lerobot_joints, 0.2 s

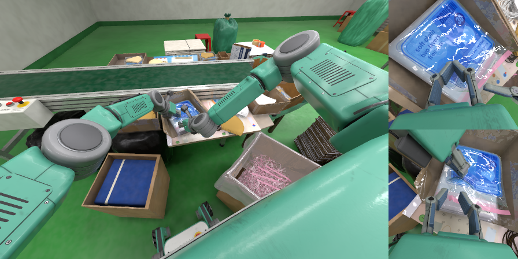R joints 93 32 47 113 9 57 120, 561 -180 731, 77 14 -62, 14 -99 -6, 25. L joints 79 -23 46 21 -27 -38 171, 643 -183 713, 21 -56 -80, -56 -74 37, 0. Torso joints 235. Base. Head -25 50. Camera 113 -35 1234, 58 -27 -77, -42 -91 0
{"right_j1.pos": 93.0, "right_j2.pos": 32.4, "right_j3.pos": 47.4, "right_j4.pos": 113.3, "right_j5.pos": 9.2, "right_j6.pos": 57.4, "right_j7.pos": 119.5, "right_grip.pos": 22, "left_j1.pos": 79.0, "left_j2.pos": -22.8, "left_j3.pos": 46.4, "left_j4.pos": 20.7, "left_j5.pos": -27.2, "left_j6.pos": -37.6, "left_j7.pos": 171.2, "left_grip.pos": 0, "t1.pos": 235.4, "forward.pos": 0.0, "left.pos": 0.0, "turn_left.pos": 0.0, "pan.pos": -25.0, "tilt.pos": 49.9}

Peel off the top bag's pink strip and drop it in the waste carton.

{"right_j1.pos": 91.9, "right_j2.pos": 32.1, "right_j3.pos": 47.2, "right_j4.pos": 112.2, "right_j5.pos": 7.6, "right_j6.pos": 56.7, "right_j7.pos": 119.6, "right_grip.pos": 22, "left_j1.pos": 77.4, "left_j2.pos": -23.7, "left_j3.pos": 46.6, "left_j4.pos": 17.8, "left_j5.pos": -27.2, "left_j6.pos": -38.8, "left_j7.pos": 170.0, "left_grip.pos": 0, "t1.pos": 235.1, "forward.pos": 0.0, "left.pos": -0.1, "turn_left.pos": 0.0, "pan.pos": -25.0, "tilt.pos": 49.9}
